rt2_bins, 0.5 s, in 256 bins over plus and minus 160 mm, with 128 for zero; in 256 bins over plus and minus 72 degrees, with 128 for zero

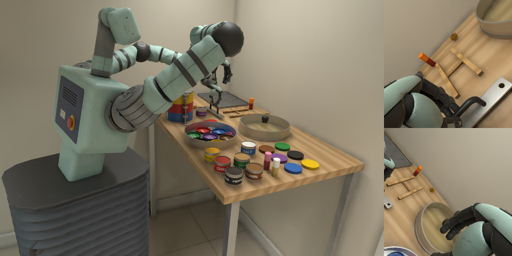R 547 -97 231, 0 0 -100, 98 -21 0, 30, tips 13 18 105, 20 61 106, 6 60 105. L 704 95 58, -8 2 -100, -97 23 9, 4, tips 13 -30 104, 20 -47 105, 6 -47 106. Base. Camera -264 -929 503, 58 72 -38, 79 -62 3

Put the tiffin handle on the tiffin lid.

0 128 128 128 128 128 128 161 128 128 128 128 128 128 128 128 128 93 136 188 128 128 128 255 128 128 128 128 128 128 128 128 128 128 128 128
